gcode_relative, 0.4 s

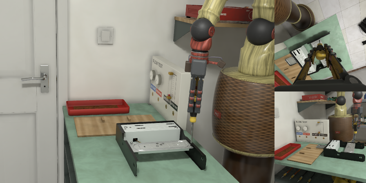R 429 222 227, 1 0 -100, 39 92 0, 31. Camera 976 1344 620, -27 -92 -27, -96 26 5

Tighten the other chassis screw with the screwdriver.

G91 G1 X0.1 Y1.0 Z1.2 A0.0 B-0.1 C4.4 S21.5
